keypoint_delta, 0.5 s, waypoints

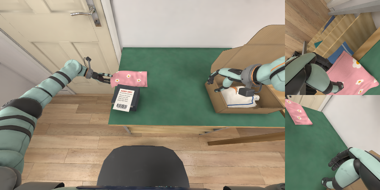R 302 331 237, 0 100 0, -25 0 97, 28, tips 12 19 104, 18 60 105, 4 59 105. L -202 478 407, 100 0 -1, 0 -100 0, 23, tips 13 -20 105, 18 -56 106, 3 -57 106. Base. Camera 482, 0 86 50, 100 0 0

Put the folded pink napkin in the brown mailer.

R500500500501500496499500504t500500500m500501499 L499502500500517500500482500t500491499i499507499m500507500 B500500500
